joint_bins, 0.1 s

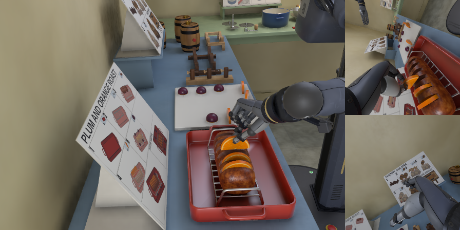R joints 38 67 -12 140 -125 59 -67, 480 -179 430, 42 84 -35, 90 -43 5, 96, tips 15 -12 123, 21 106 124, 4 106 125, -13 107 122, -28 104 102. L joints -34 59 48 85 115 -81 -122, 374 571 137, 59 1 -81, -14 99 -9, 0, tips 15 -38 124, 16 -56 126, 7 -44 65, -10 -42 58, -22 -41 53. Torso joints 766. Base. Camera 412 1250 591, 15 -86 -50, -99 -14 -6

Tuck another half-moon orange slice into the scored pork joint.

128 128 128 128 128 128 128 255 128 128 128 128 128 128 128 128 128 128 128 128 128 128 128 128 128 127 126 128 128 126 0 128 128 128 128 128 128 128 128 128 128 128 128 128 128 128 128 128 128 128
